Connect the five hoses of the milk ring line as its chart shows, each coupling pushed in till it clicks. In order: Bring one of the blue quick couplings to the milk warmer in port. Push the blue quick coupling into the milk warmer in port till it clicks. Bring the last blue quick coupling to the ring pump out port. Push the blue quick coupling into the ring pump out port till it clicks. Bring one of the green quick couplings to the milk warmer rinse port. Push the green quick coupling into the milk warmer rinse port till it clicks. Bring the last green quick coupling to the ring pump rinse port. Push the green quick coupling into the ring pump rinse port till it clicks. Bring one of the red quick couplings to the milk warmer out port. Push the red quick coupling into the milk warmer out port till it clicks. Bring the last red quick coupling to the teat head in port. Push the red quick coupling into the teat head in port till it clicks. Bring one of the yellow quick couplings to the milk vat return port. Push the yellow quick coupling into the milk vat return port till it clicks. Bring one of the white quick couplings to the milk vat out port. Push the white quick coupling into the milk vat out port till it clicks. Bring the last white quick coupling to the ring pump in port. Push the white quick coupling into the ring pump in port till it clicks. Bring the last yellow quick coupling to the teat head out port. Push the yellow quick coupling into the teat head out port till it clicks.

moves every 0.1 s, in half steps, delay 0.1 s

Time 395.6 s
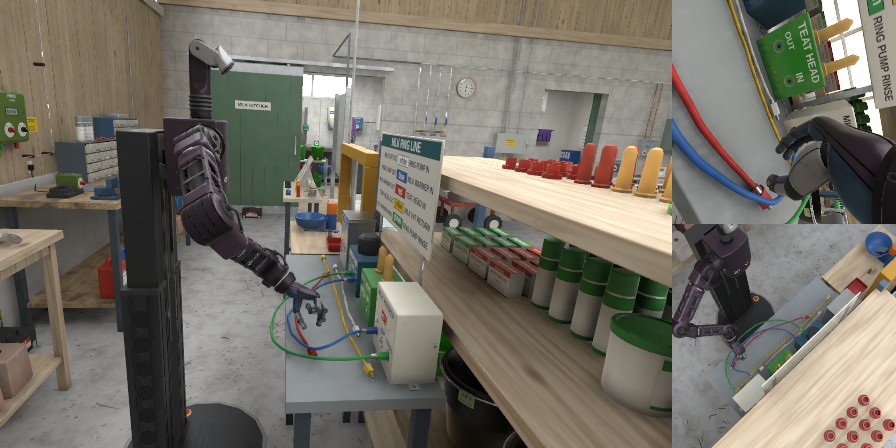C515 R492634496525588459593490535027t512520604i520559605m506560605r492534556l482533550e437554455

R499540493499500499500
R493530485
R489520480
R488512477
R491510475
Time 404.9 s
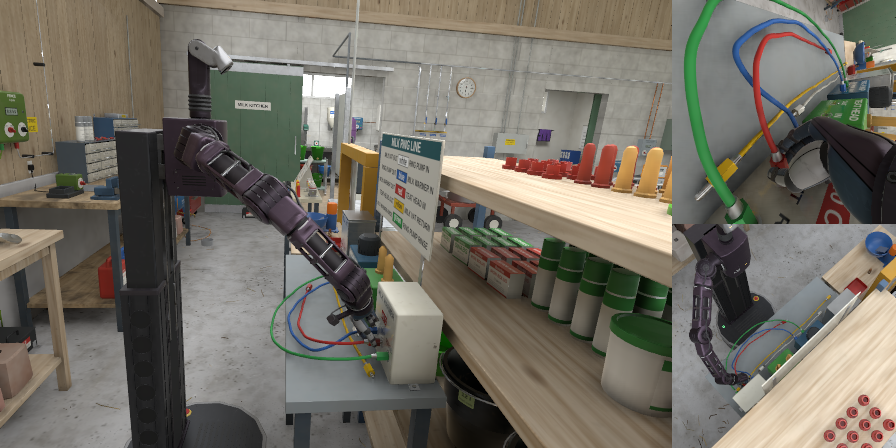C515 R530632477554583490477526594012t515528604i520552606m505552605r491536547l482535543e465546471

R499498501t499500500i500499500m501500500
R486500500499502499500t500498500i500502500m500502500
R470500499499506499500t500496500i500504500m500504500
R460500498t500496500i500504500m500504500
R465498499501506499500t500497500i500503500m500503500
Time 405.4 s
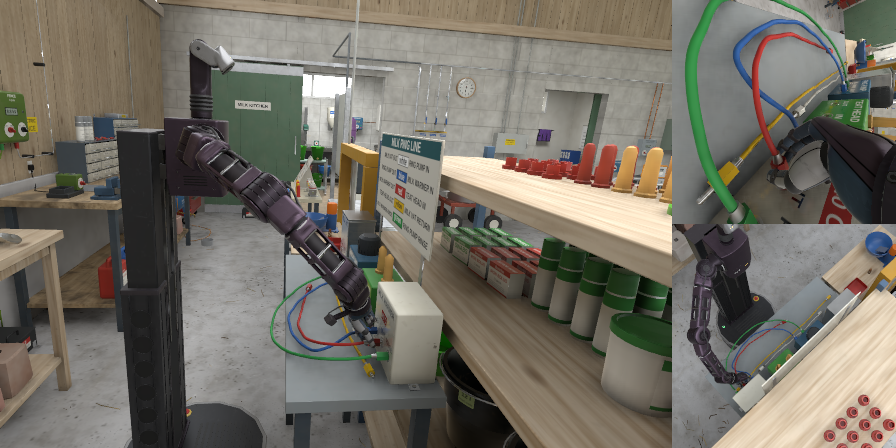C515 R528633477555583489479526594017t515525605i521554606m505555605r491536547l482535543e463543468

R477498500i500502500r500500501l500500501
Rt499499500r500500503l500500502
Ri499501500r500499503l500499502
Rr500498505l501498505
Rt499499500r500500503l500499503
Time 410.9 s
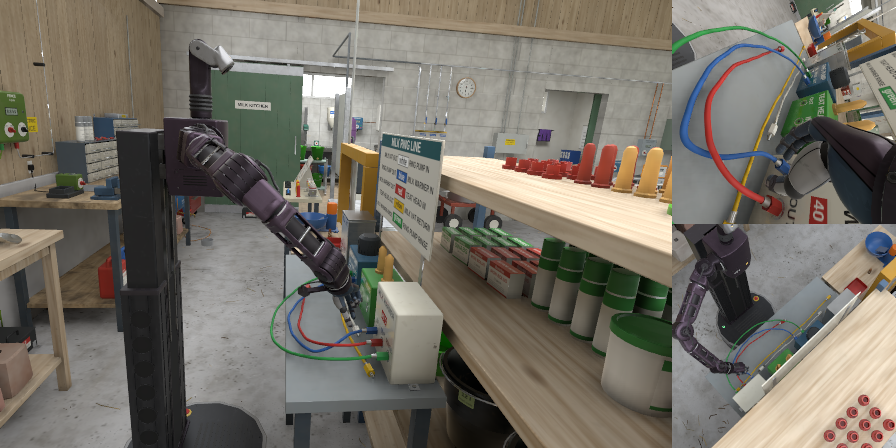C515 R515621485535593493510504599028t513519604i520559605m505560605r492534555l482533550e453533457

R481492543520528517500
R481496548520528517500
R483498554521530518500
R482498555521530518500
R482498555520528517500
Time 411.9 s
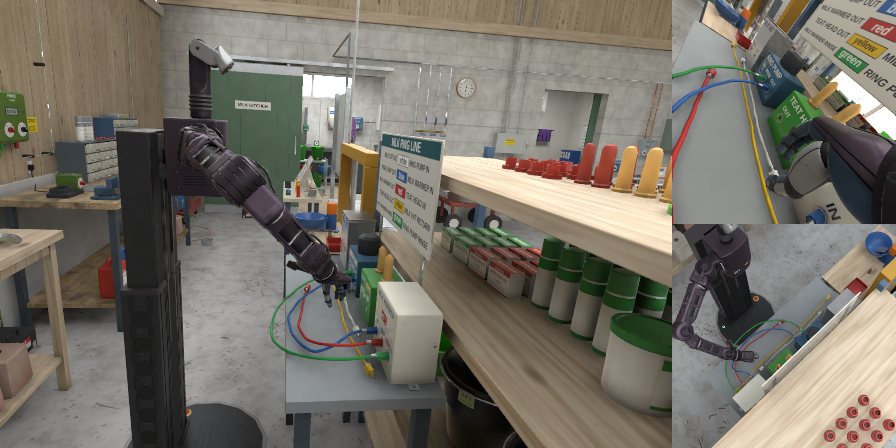C515 R505620510508598516559483579028t513519604i520559605m505560605r492534555l482533550e453534457

R482500555521528515500
R482500555520528517500
R482500555520528517500
R484500557521530518500
R482500555523530517500
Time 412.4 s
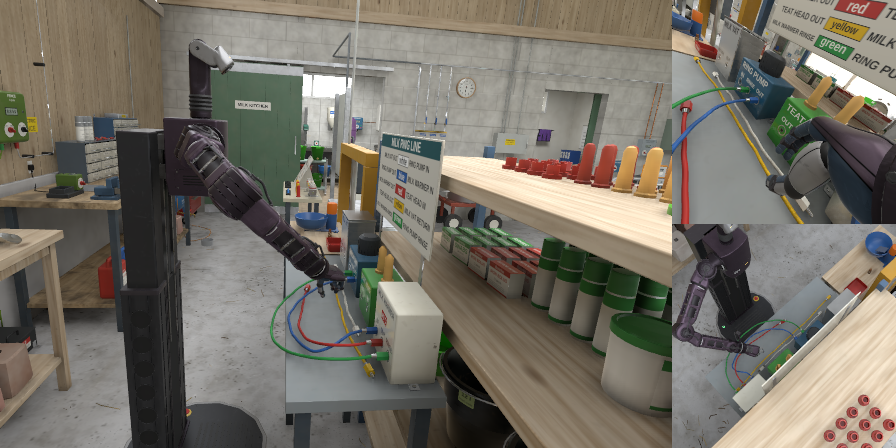C515 R500621525499594534581481555028t513519604i520559605m505560605r492534555l482533550e450544457

R483500554521528515500
R482500552520528517500
R483500551519528515500
R485500547517524514500
R488502535513520510500
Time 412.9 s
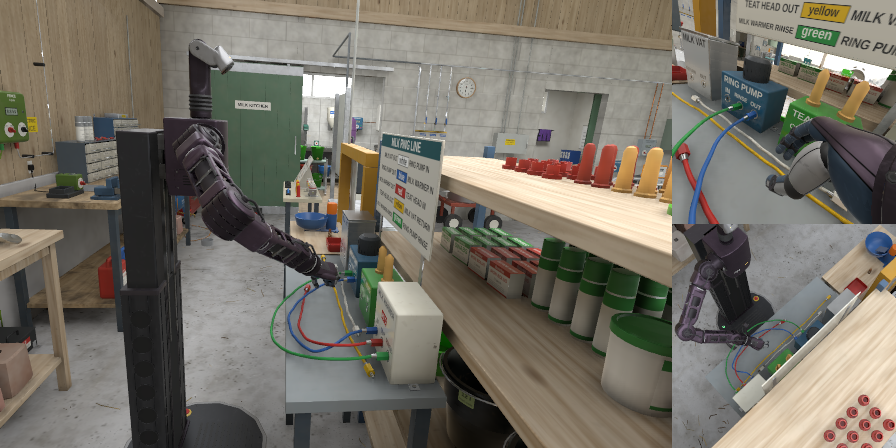C515 R496620538496586550594486531028t513519604i520559605m505560605r492534555l482533550e445555459

R493500521
R497500509503504503500
hold
hold
R499500501
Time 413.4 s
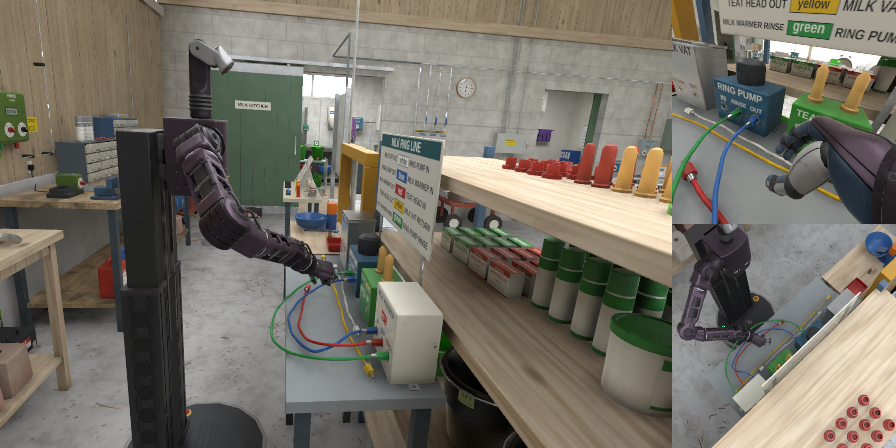C515 R495620542496584555597489524028t513519604i520559605m505560605r492534555l482533550e444558460

B499504497
B498513489
B496526479
B494538470
B493549462
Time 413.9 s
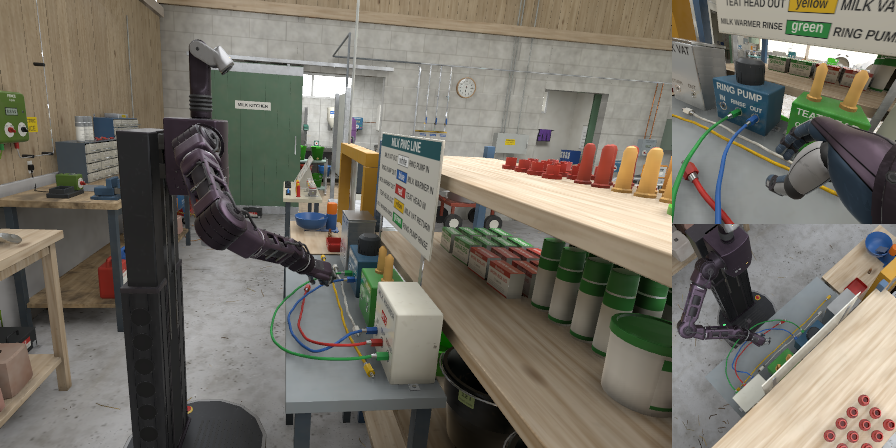C515 R494621543498583555597489521028t513519604i520559605m505560605r492534555l482533550e440558464

B492557455
B492561451
B492562450
B492561451
B493557455
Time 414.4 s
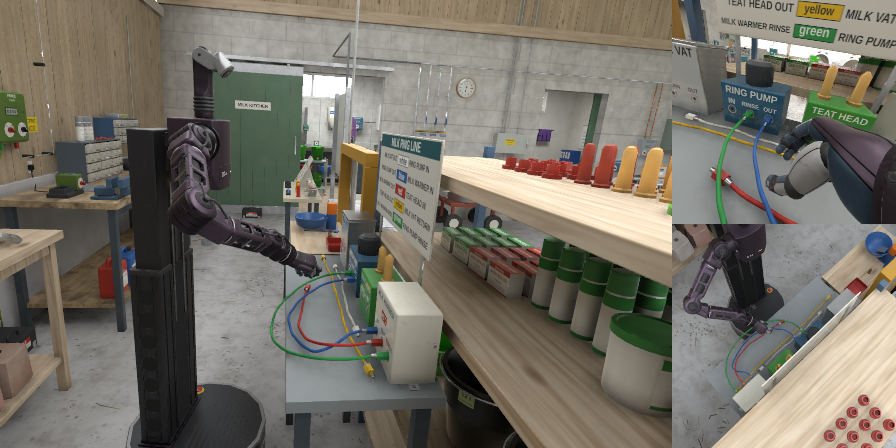C515 R482620557507584554599489504028t513519604i520559605m505560605r492534555l482533550e416558486

B494549460
B494539468
B495528477
B498516487
hold
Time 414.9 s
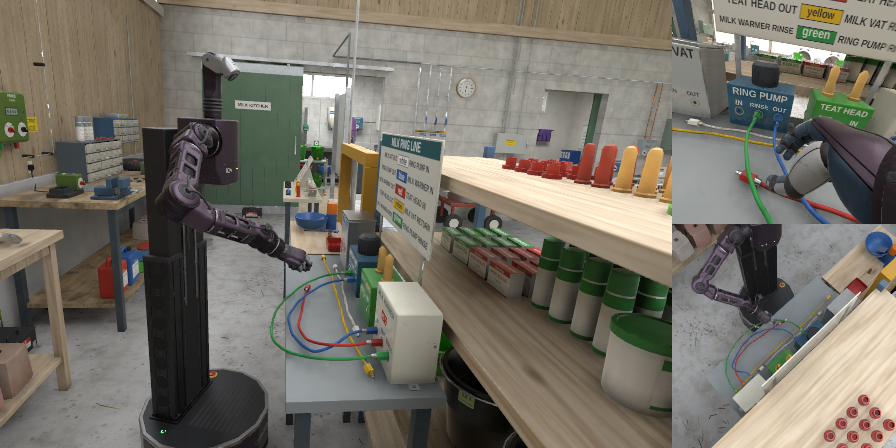C515 R475620568515584553599489490028t513519604i520559605m505560605r492534555l482533550e400558507

hold
hold
hold
hold
hold
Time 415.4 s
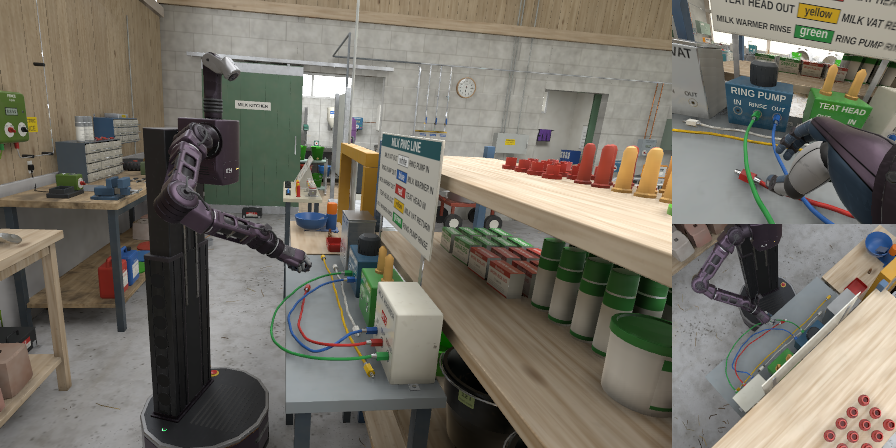C515 R475621567515583553599489489028t513519604i520559605m505560605r492534555l482533550e400558508

hold
hold
hold
hold
hold
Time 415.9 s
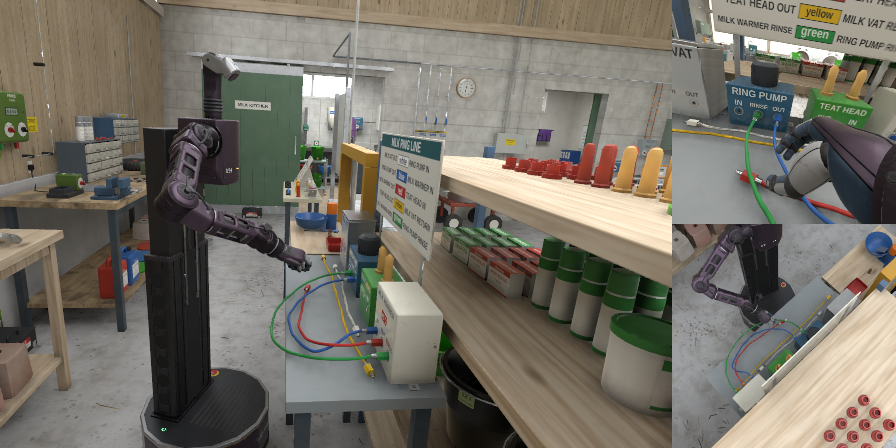C515 R475621568515584553599489490028t513519604i520559605m505560605r492534555l482533550e400558508

R509526506t500505500i500495500m500495500
R520554508
R523570514t500505500i500495500m500495500
R521568518t500504500i500496500m500495500
R516560524t500506498i499497499m500497499
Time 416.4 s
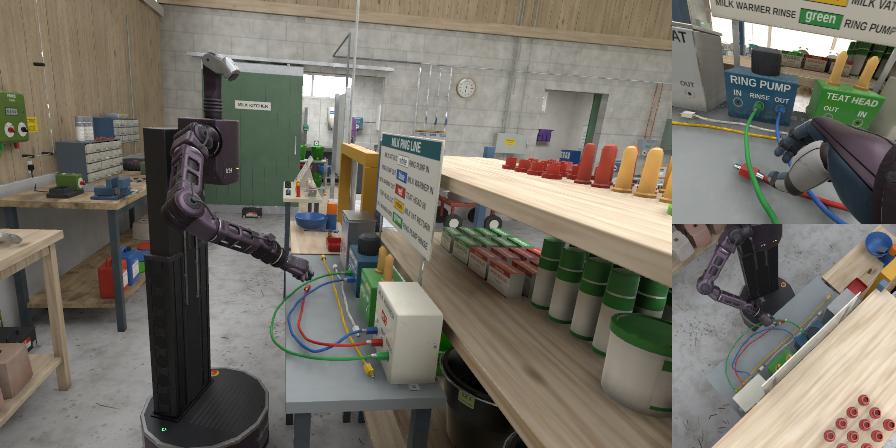C515 R479631569515583553599489490018t513524604i520554605m505555605r492534555l482533550e402564512

R509550528t502523491i498488496m500489495r500500498l500500498
R504536527t500508498i499496499m500496499r499500500l500500499
R504524521t502518492i499490497m500490496r500500498l500500498
R504510513t499489504i501505502m500504503r500500501l500500501
Rt499489504m500505502
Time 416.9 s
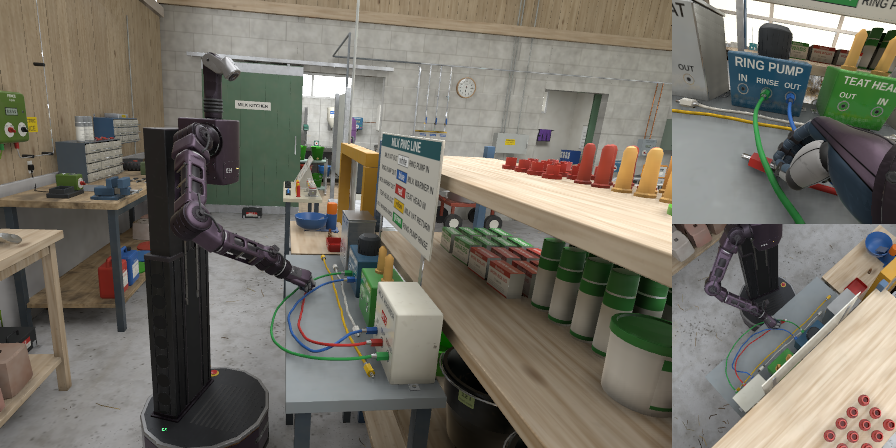C515 R481641575515583553599489490000t514539600i519546603m505545602r491534554l482533549e404573520

R500500503
R499500501r500500501
Rt500496501
hold
Rt500492500i500505500m500505500
Rt500491500
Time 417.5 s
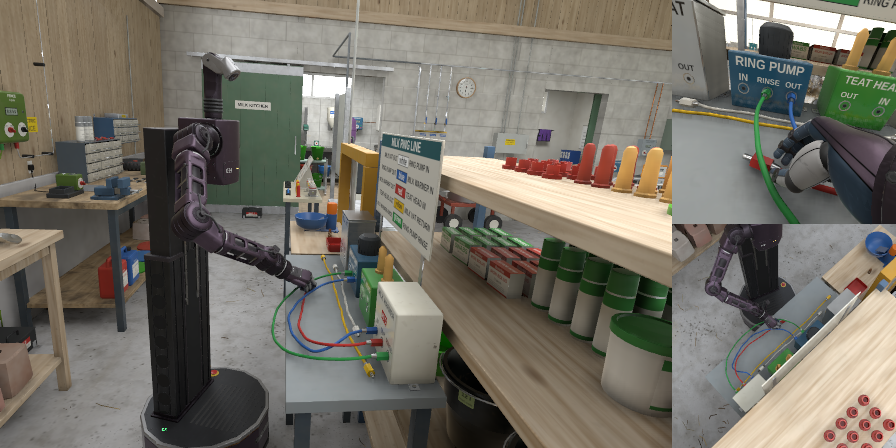C515 R481641575515584553599489490012t513527604i520552605m505551605r492534555l482533550e404574521

Rt500491500
hold
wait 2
R500500503
R500506508t499499500
R502512518t499500501
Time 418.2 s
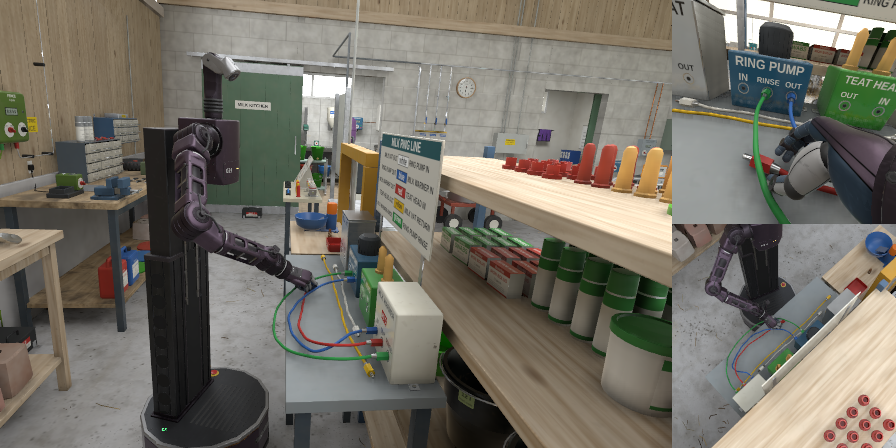C515 R481641575515584553599489490024t513519604i520556605m505556605r492534555l482533550e404574521

R503516528
R503514534t499501501
R503508525
Rt500501500
hold
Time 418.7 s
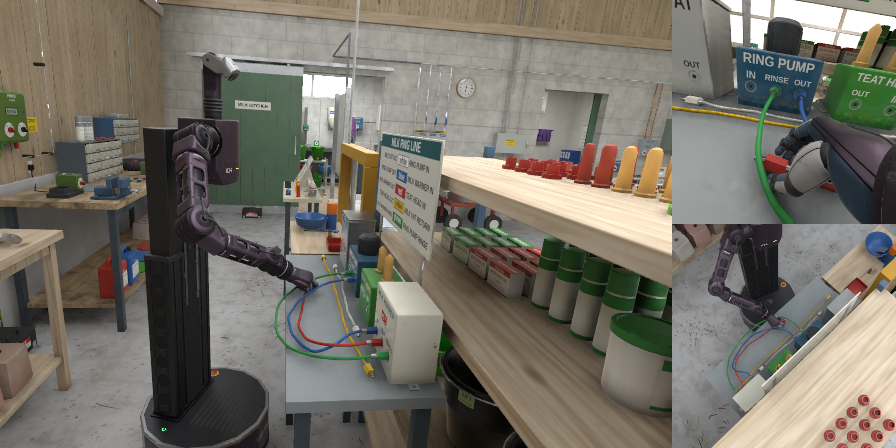C515 R482644581515584553599489490022t513522605i520556605m505556605r492534556l482533550e406578525

hold
R500504506t500506500i500495500m500496500
R497502509
Ri500495500m500496500
Rt499502499i500498500m500499500
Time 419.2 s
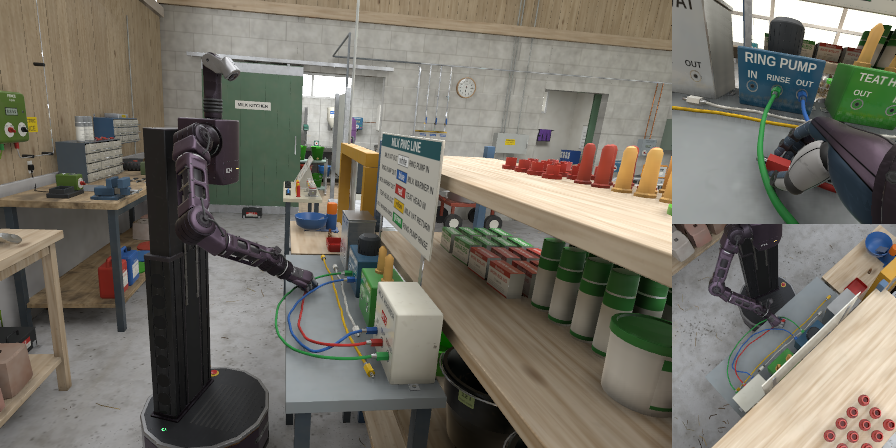C515 R481644581515584553599489490017t513524605i520553605m505555605r492534556l482533550e405578525

Rt501515496i499493498m500494498r500500499l501500499
Rt502526489i498487495m499488495r500500497l501500498
R500500503t504534483i497483493m499484492
R499496499l501500498
R496490476t504531485m500484493r500500498l500500498
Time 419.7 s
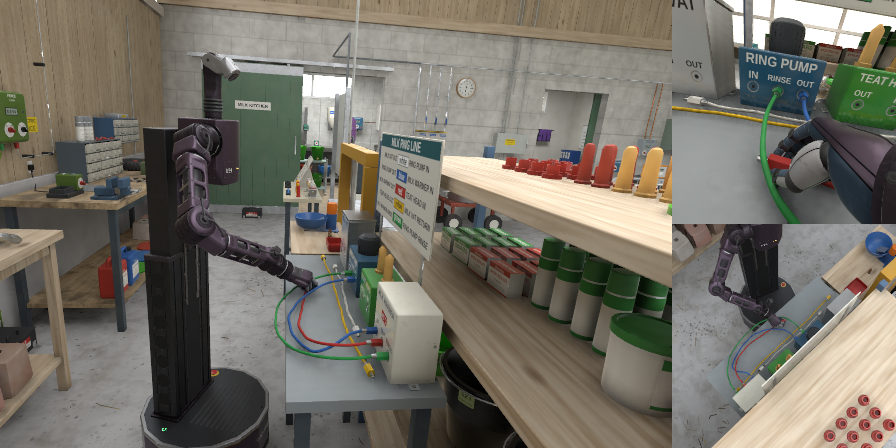C515 R481644582515584553599489490013t512528604i520552605m505554605r492534553l482533548e405578525

R495484451500502500500t503524490i499487495m500488495r500500498
R495476436501506501500t503522491i499487496m500489496r500500498l500500498
R498468439504512504500t503523491r500500498
R507458462509522508500m500488495r500500498l501501498e495466470
R517452486511530511500
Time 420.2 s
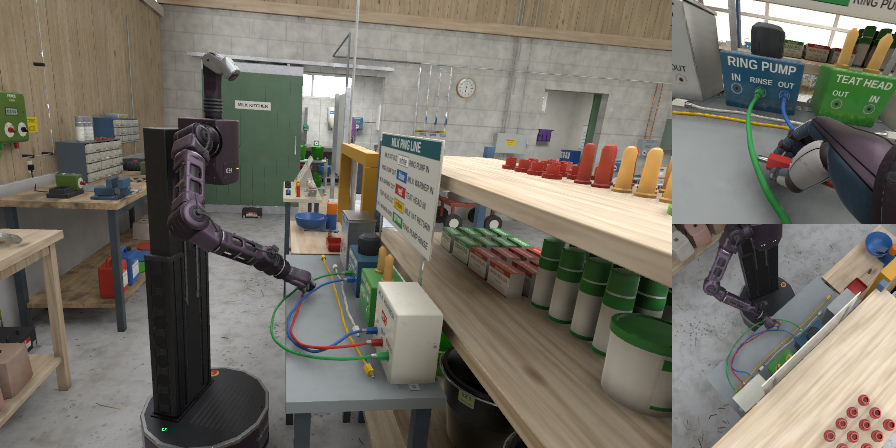C515 R480639571516583553598490486013t513528604i520553606m505554606r492534551l482533546e402572519

R524458501511534511500r500501498l500501498
R526468505514536511500t503526488i497486495m499486494
R524480504514536511500t504529486i497484494m499485493
R525486503513534513500t504532484i497483493m499484492r500501499l500501499
R527488504513534513500
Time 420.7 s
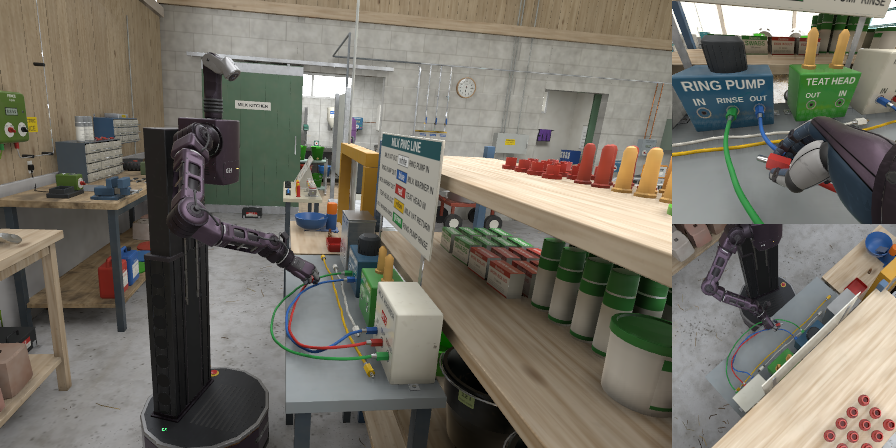C515 R486630569524579557591503458013t513528604i520553606m505554605r492534548l482534543e403571518

R528488505513536513500
R527490504513536513500r499501499e520514520
R527490504513536513500e523512520
R527490504514536511500e524512521
R528490503516536513500
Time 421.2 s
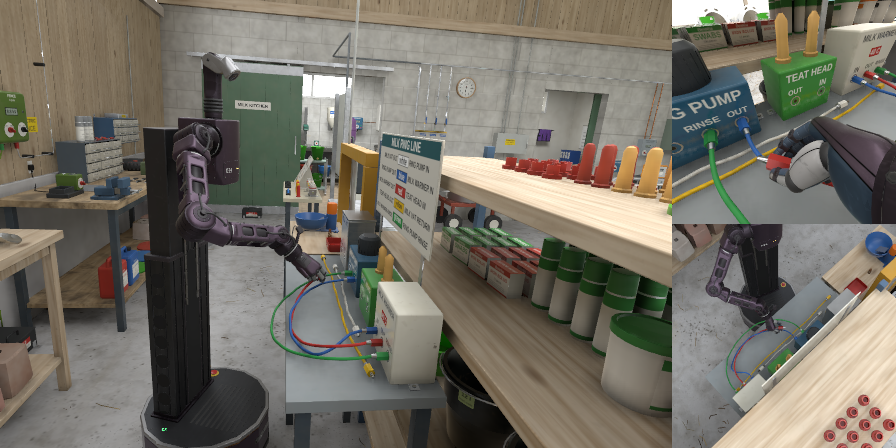C515 R493628569533575557573518434012t512528604i520552606m505554605r491536547l482535543e408574522

R527492501514536514500
R528490497513536513500
R528492488513536513500t504525489i498486495m500487494
R529492476513534513500t504523491i498487496m500488495
R532492447513534513500
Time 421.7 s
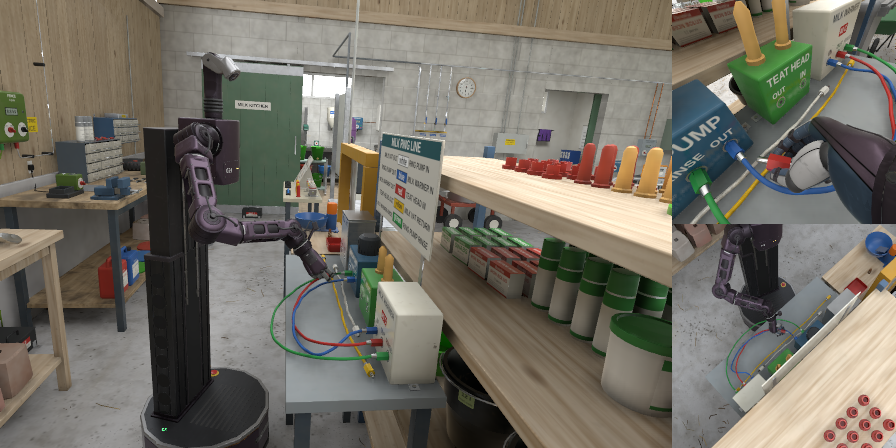C515 R500625568542572555547535419012t512528604i520552606m505554606r491536547l482535543e413578528

R533494421511530511500
R533498401509526508500e514474480
R530502392507520507500
R524508387504512504500
R520516388501506501500t504527488i497486494m499486493
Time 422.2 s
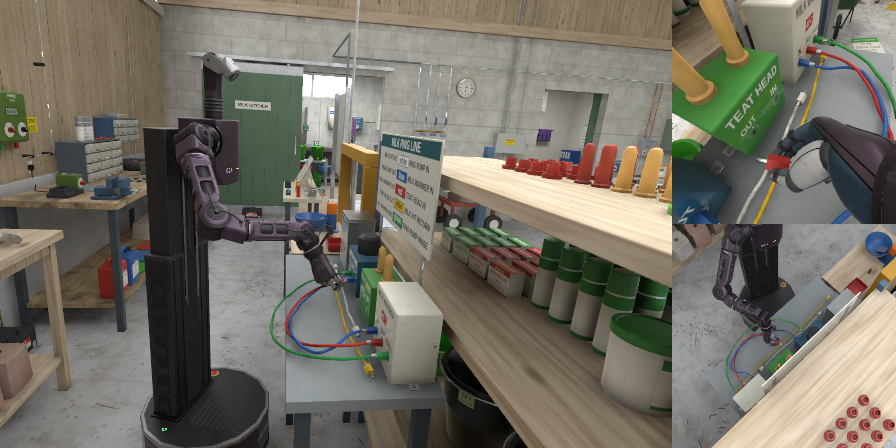C515 R509625548549571551523546414013t512528605i521552606m506554606r491536547l482535543e418573526

R519520395t505530486i497484494m499485493
R523522408t505533484i496483493m499484492
R532526442t505533483
R538528478
R527520501
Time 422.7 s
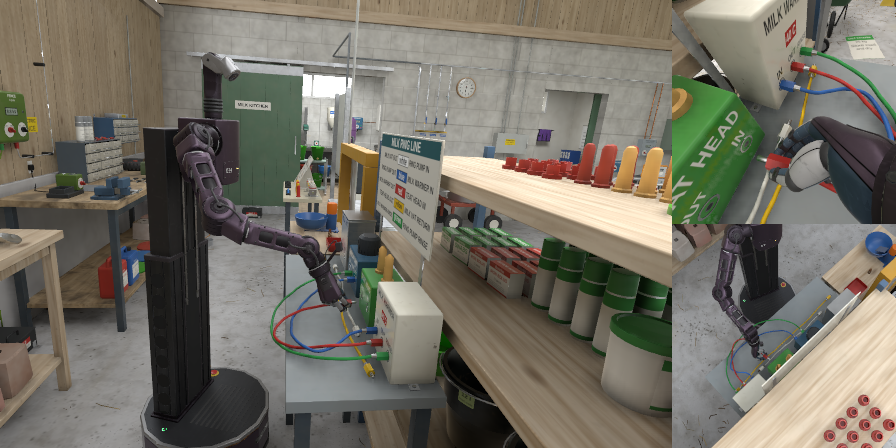C515 R515630524550570550520547414012t513528605i519552606m505553605r491536547l482535543e423570526

hold
Rt502529486i499483493m499487493
Rt501523490i500486495m500489495
hold
hold
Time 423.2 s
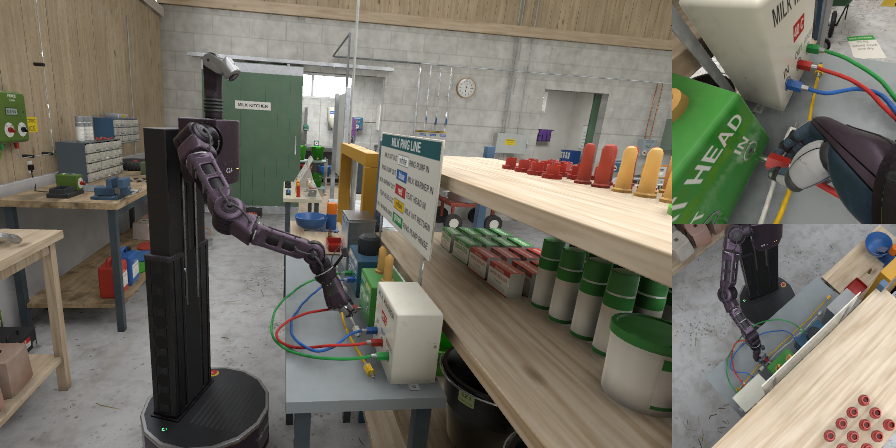C515 R519633524550571550520547414012t514528605i520553606m504553605r491536547l482535543e427570530

Rt501524490
hold
R503498503500506500500
R504496504501510499500
R507496504501512496500
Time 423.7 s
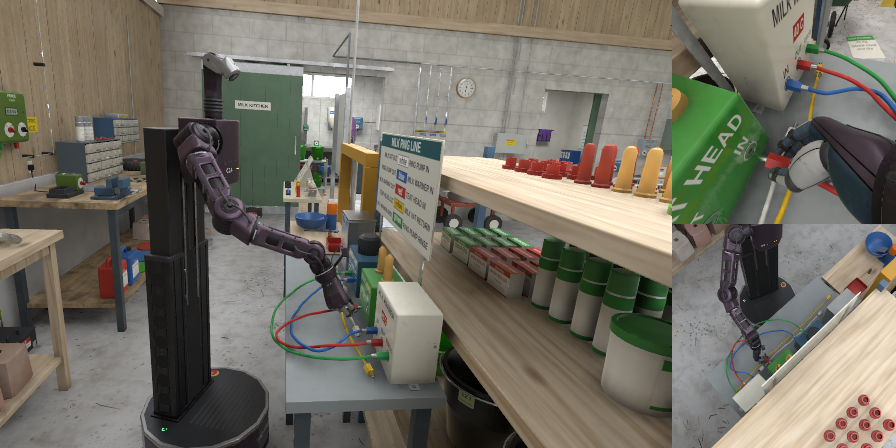C515 R519633524550571549519547414013t514527605i521552606m506553605r491536547l482535543e428570530

R506496506501512496500
hold
R500498503
hold
hold
hold
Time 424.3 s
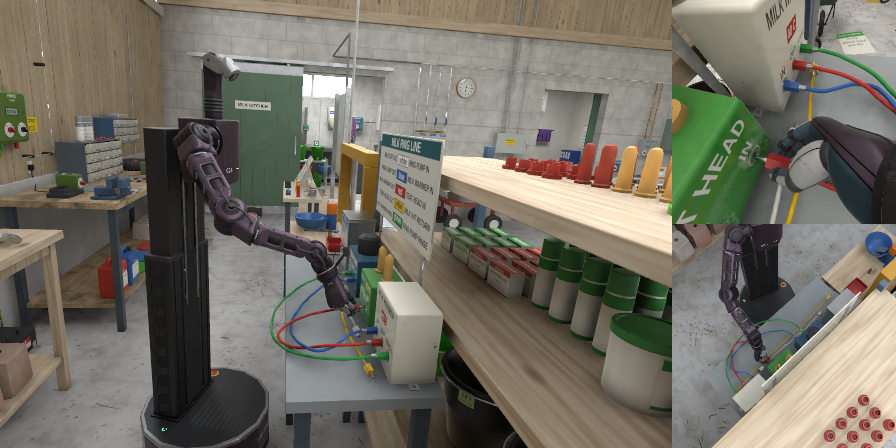C515 R520632524556569546514547413013t513528605i521552606m506553605r491536547l482535543e428571531

R499496504497508506500
R499494504496514510500
R501496504497512509500
R504498504
R510498504
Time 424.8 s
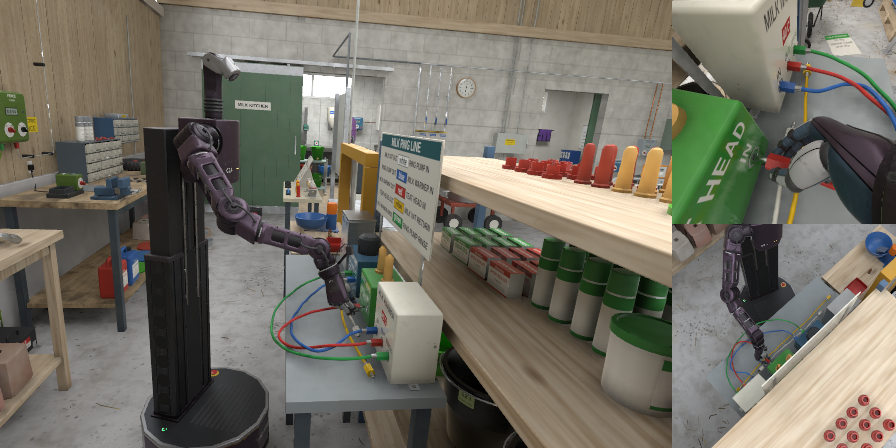C515 R521632525555573541505546412013t513528605i521552606m506553606r491536547l482535543e430570533

R513498504501502501500
R516498504500506503500
R517496508499508504500
R517496508499508504500t502526489
R518496510500506503500t504528487i497486495m499486494
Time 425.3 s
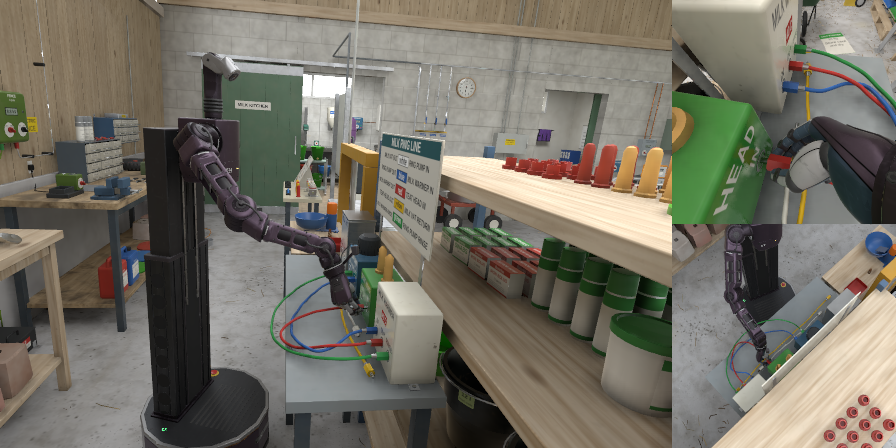C515 R524632525555574539500546411012t511528604i521552605m506553606r491536547l482535543e434569536

R517496508499504501500t506530485i496484494m499484493
Rt508531485m499483492
Rt510530485i497483493
Rm498482491
hold
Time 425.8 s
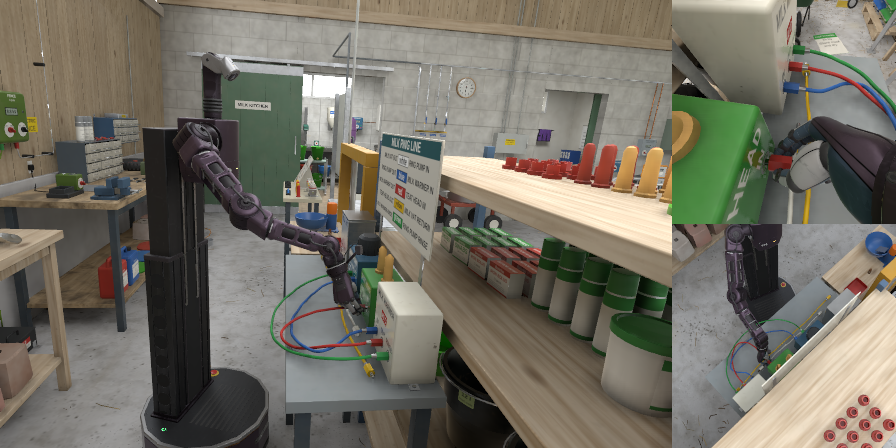C515 R525632525555575537496546411011t509529604i521552605m508554606r491536547l482535543e438568539

hold
R506496506t506521492i496489497m498488495
R500496503t501505498i499498499m499497499
R484500499500494497500t500499500i500501500m500502500e476502473
R467502496501490496500t500497500i501503500m501503500
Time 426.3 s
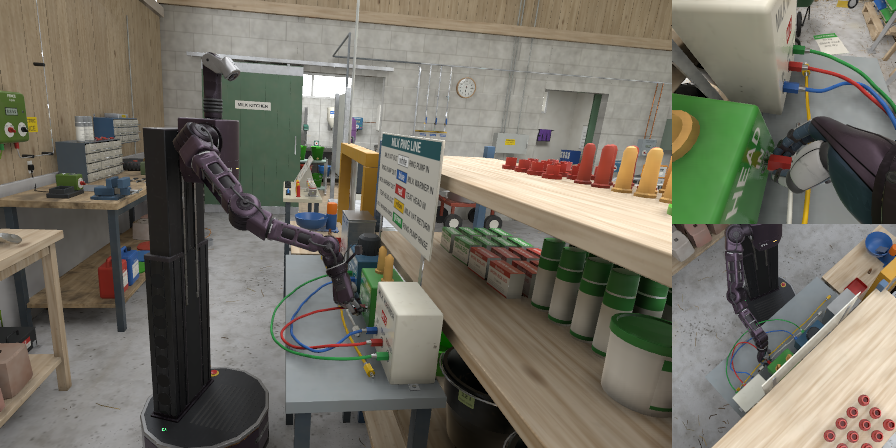C515 R525632525555575537497546411013t510528604i522553606m507555606r491536547l482535543e437569538

R456504493501488496500t500494500i500505500m501506499r500500501l500500501
R458502492501488496500t501494500i499505500m499505499r500500503l500499503
R473500496t503495500i498503500m498501499r500499503l500499502
Rt502498500r500498505l501498504
Rt502500500m499498500r500500503l500499502
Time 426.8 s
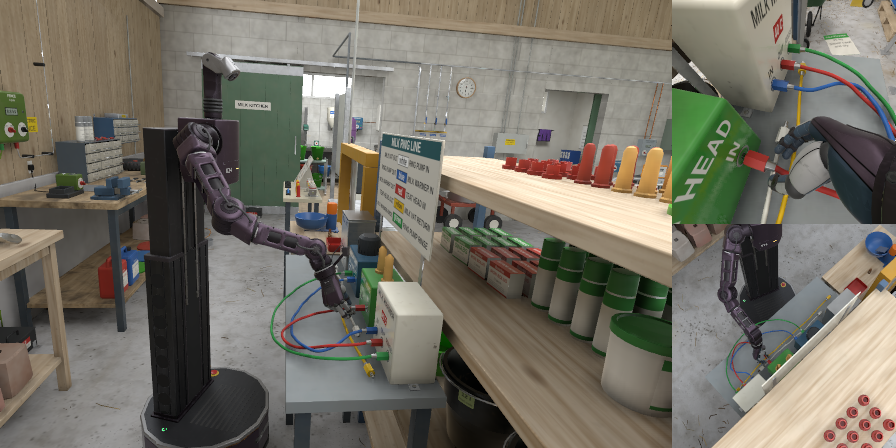C515 R517633524554573542505546412026t511520604i521558606m506560605r491535550l482534545e427570530

Rr500500503
Rr500500503l500500501
R499500501500498500500t500505500i500494500m499495500r500499503l501499503
R499500504
R499500507i500494500m500495500
